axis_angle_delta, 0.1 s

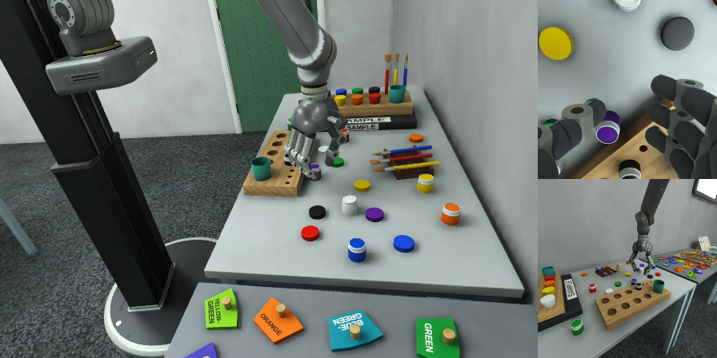R 610 -210 89, -2 0 -100, -89 -46 2, 42, tips 0 -34 176, 30 32 178, 0 31 179, -30 32 178. Base. Camera 549 -961 530, -8 84 -53, 99 0 -14

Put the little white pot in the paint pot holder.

position: 2.5 -4.2 -0.2; rotation: -0.04 -0.48 0.88 1.2; gripper: 4.2; thumb: 0.0 0.1 0.0; index: 0.0 -0.1 0.0; middle: 0.0 0.0 0.0; ring: 0.0 0.0 0.0
base: 0.0 0.0 0.0
